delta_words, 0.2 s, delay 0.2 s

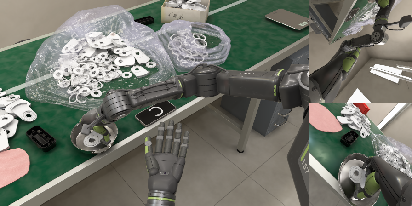R -192 711 635, 0 100 1, -79 -1 62, 32, tips 15 15 109, 16 79 110, 6 43 68, -10 40 60, -21 40 54. L 6 467 443, -6 -88 48, -25 -45 -86, 28, tips 56 -104 74, 26 -141 100, 5 -153 102, -17 -144 97, -39 -123 85. Camera 725, 0 66 75, 100 0 0

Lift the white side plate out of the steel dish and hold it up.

R right 1 up 11 tipaway 0 close 15t500506499i501493498m500500496r500501497l500501497 L right 0t501499500i501498497m500500500r500500500
